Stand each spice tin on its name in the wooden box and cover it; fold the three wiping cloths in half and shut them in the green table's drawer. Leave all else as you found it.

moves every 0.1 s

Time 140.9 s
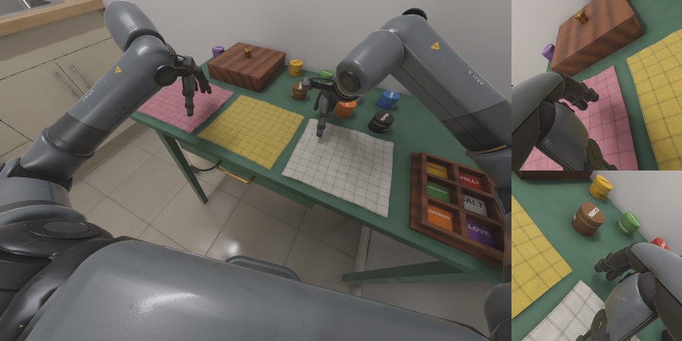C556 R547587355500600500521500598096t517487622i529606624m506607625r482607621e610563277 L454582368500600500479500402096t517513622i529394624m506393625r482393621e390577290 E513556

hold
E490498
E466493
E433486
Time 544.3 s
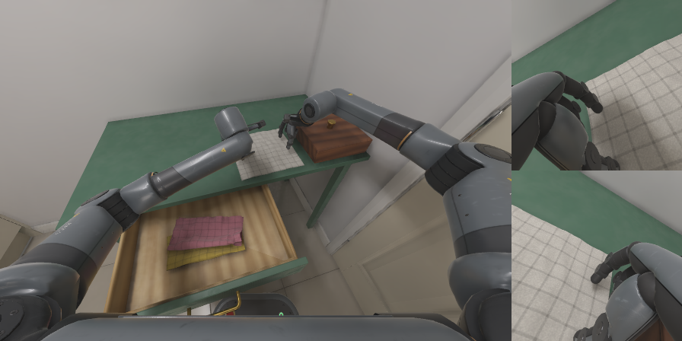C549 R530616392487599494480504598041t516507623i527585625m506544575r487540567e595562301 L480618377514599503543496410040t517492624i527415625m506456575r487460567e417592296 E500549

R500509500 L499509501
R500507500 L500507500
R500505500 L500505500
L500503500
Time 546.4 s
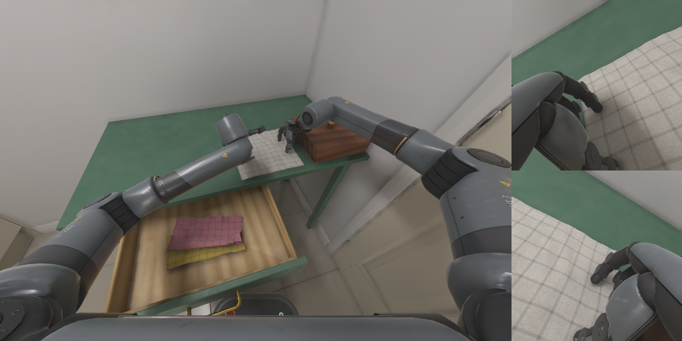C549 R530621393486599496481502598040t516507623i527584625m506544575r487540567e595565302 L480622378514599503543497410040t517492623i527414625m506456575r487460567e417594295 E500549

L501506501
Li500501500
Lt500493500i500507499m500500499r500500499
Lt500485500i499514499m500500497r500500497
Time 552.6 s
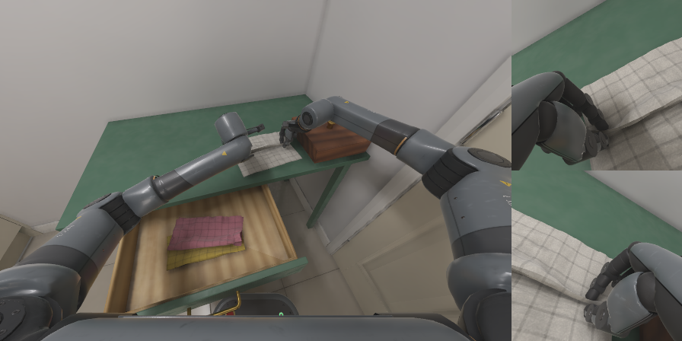C549 R530621393486599496481501598000t518539622i524555623m506545564r486543557e595564301 L480622378516599502543495410000t517461622i524446624m506455563r486457556e418594295 E500549

Rt500501500i500499500
Rt500501500
hold
R500501500t500502500m500500501
hold
Ri500498500
Rt500504499i500496499
Rt500506498i499494498m500500499
Rt500509497i499492497 L500500501
R500499500t501510496i499490496 L500499501
R500496500t501511496i499490496 L500496500
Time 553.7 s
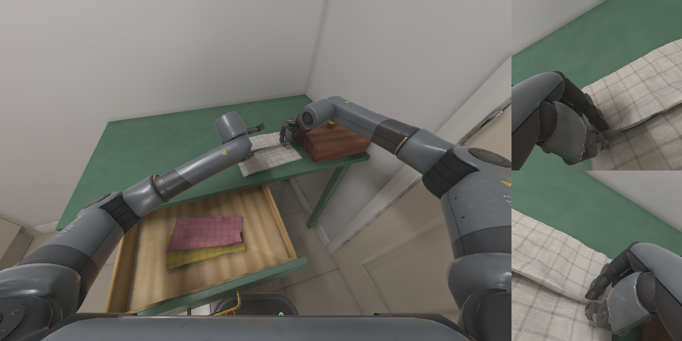C549 R530620393486599496481501598000t517540622i524554623m506545564r486543557e595564301 L480622378516599502543495410000t517461622i524446624m506455563r486457556e418594295 E500549

R500493501t501508497i499493497 L500492500
R500490500t501503499i500497499 L500490500
R500488500t501502500i500498500 L500488500
R500487500 L500487499
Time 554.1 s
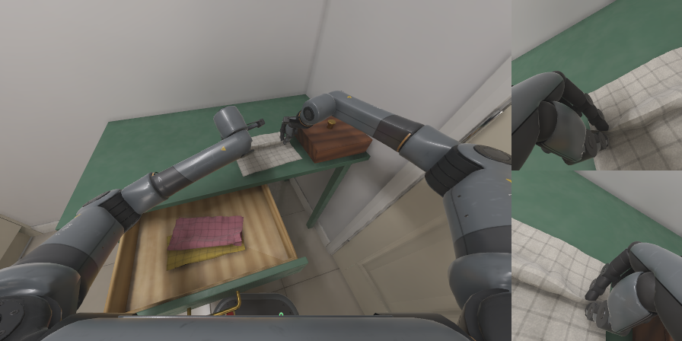C549 R530616393486599496481501598000t517540622i524554624m506545564r486543557e596563301 L481617378516599502543495410000t516461622i524446624m506455563r486457556e418593296 E500549

R500486500i500497499 L500486500
R500486500t501504499m500500501 L500486500
R500486500i500496499 L500487499
R500487499 L500487499
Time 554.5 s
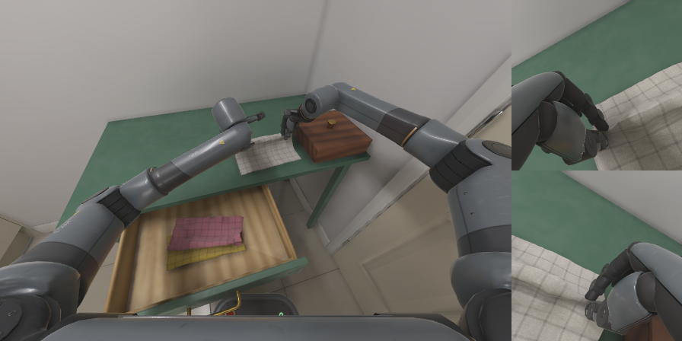C549 R530610393486599496481501598000t517540623i524554624m506545564r486543557e596560301 L481611378516599502542495410000t516461622i524446624m506455563r486457556e418591297 E500549

R499487499 L499487499
R499487499 L500487499
R500486499t501505499 L500486499
R500487499 L500487499
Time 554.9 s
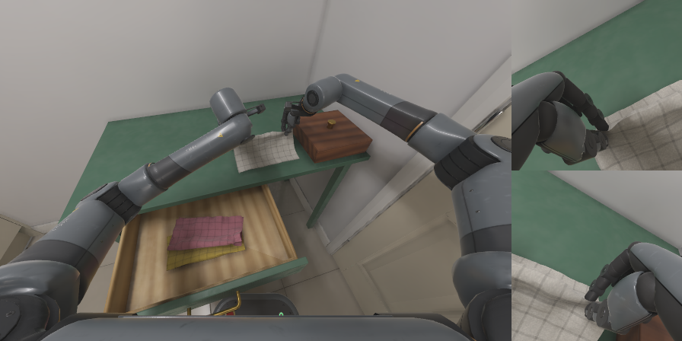C549 R529604392486599496481501598000t517540623i524554624m506545564r486543557e596558301 L480605377516599502542496410000t516461622i524446624m506455563r486457556e419589298 E500549

R500487499 L500487499
R500487498i500495498 L500487498e499492504
R500487498 L500487498
R500487498 L499487498
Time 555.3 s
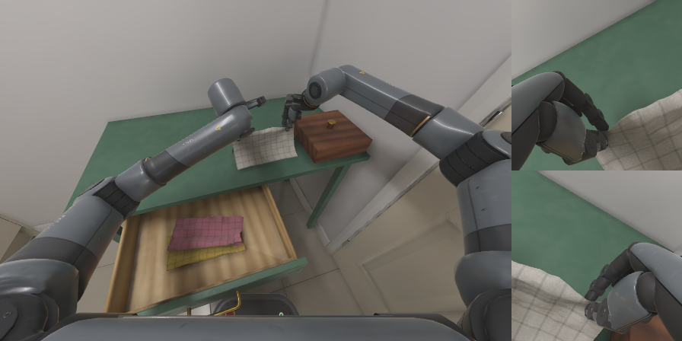C549 R529599392486599496481501598000t517540623i524554624m506545564r486543557e597555301 L481600377516599502542495410000t516461622i524446624m506455563r486457556e418586300 E500549

R500487498 L499487498
R499487498 L499486498
R500486498 L500487498
R500487498 L500488498
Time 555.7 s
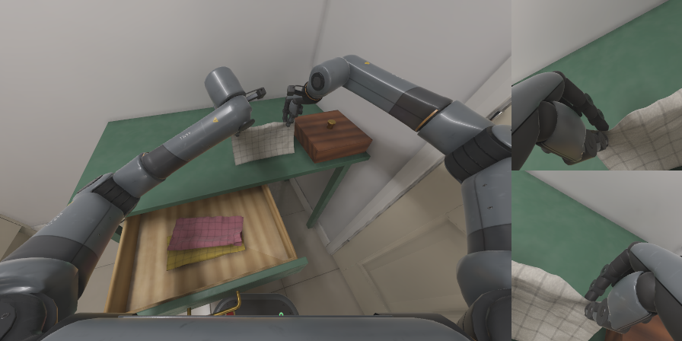C549 R529593391486599496481501598000t517540623i524554624m506545564r486543557e597553301 L480594376516599502542495410000t516461622i524446624m506455563r486457556e419584301 E500549

R500489498 L500489498
R500491499 L499490498
R500493499 L499493499
R500495499 L500495499
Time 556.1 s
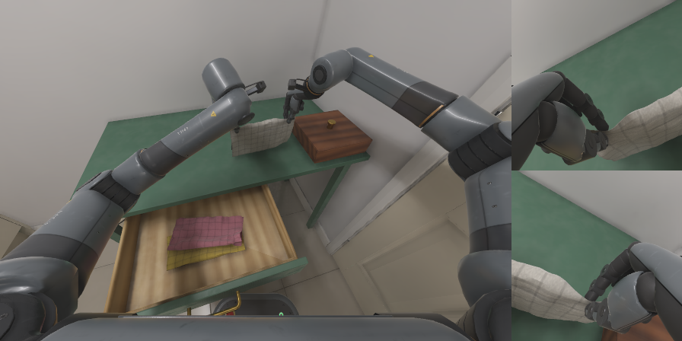C549 R529589390486599496481501598000t517540623i524554624m506545564r486543557e597551300 L480590375516599502542495410000t516461622i524446624m506455563r486457556e419583302 E500549

hold
R500499500 L500499500
hold
hold
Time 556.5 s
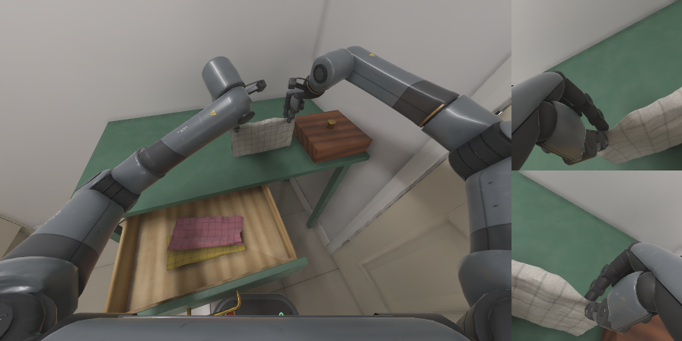C549 R529589390486599496481501598000t517540623i524554624m506545564r486543557e597551300 L480590375516599502542495410000t516461622i524446624m506455563r486457556e419583302 E500549

hold
hold
hold
hold
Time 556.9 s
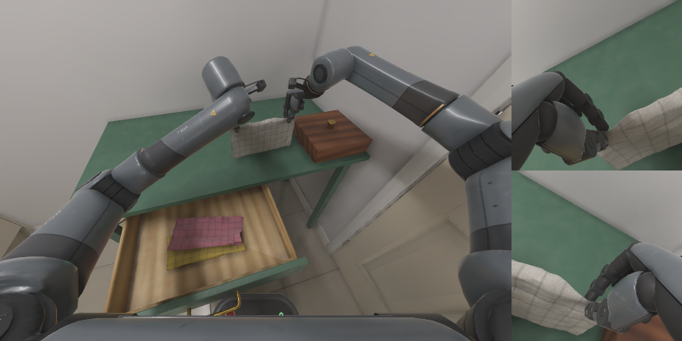C549 R529589390486599496481501598000t517540623i524554624m506545564r486543557e597551300 L480590375516599502542495410000t516461622i524446624m506455563r486457556e419583302 E500549

hold
hold
hold
hold
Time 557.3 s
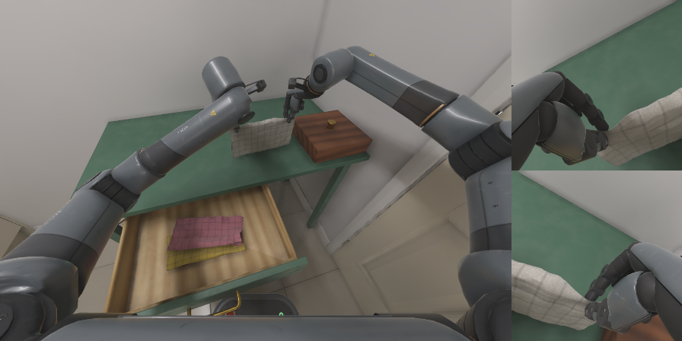C549 R529589390486599496481501598000t517540623i524554624m506545564r486543557e597551300 L480590375516599502542495410000t516461622i524446624m506455563r486457556e419583302 E500549

hold
hold
hold
hold
